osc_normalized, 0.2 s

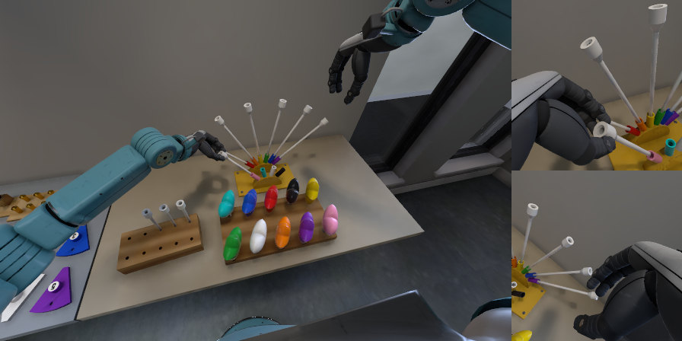R 489 -300 422, 0 0 -100, 100 0 0, 36, tips 15 21 124, 24 72 125, 7 73 125. L 583 -11 208, 1 -63 -78, -100 0 0, 12, tips 15 -32 124, 24 -59 125, 6 -57 125. Base. Head -13 48. Camera 124 -18 626, 65 -15 -74, -23 -97 0

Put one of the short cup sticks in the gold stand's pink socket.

[0.000, 0.000, 0.000, 0.000, 0.000, 0.000, 0.24, 0.000, 0.000, 0.000, 0.000, 0.000, 0.000, 0.000, 0.000, 0.000, -0.001, -0.008, -0.020, 0.000, 0.000, 0.000, 1.00, 0.000, 0.000, 0.000, 0.000, 0.000, 0.000, 0.000, 0.000, 0.000, 0.000, 0.000, 0.000, 0.000, 0.000]
